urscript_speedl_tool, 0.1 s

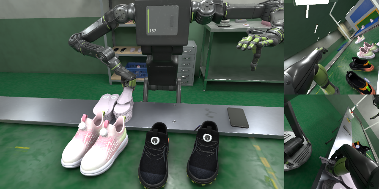R -83 455 919, -2 99 -10, 99 0 -15, 5, tips 16 32 124, 16 60 125, 6 44 68, -10 42 60, -21 41 55. L 354 218 636, -50 77 -39, 62 63 46, 96, tips 15 36 106, 21 -130 107, 4 -130 108, -13 -131 104, -31 -124 84. Camera 513, -1 46 89, 100 3 0

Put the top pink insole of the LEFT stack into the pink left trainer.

speedl(in_tool([0.002, 0.000, 0.004, 0.00, 0.00, 0.00]), a=5) # right
rq_move(255) # right
set_thumb([0.000, 0.000, 0.000]) # right
set_index([-0.002, 0.012, 0.009]) # right
set_middle([0.001, 0.002, 0.014]) # right
set_ring([0.001, -0.013, 0.010]) # right
set_little([-0.005, -0.011, 0.008]) # right
speedl(in_tool([0.000, 0.000, 0.000, 0.00, 0.00, 0.00]), a=5) # left
rq_move(0) # left
set_thumb([0.000, 0.000, 0.000]) # left
set_index([0.000, 0.000, 0.000]) # left
set_middle([0.000, 0.000, 0.000]) # left
set_ring([0.000, 0.000, 0.000]) # left
set_little([0.000, 0.000, 0.000]) # left
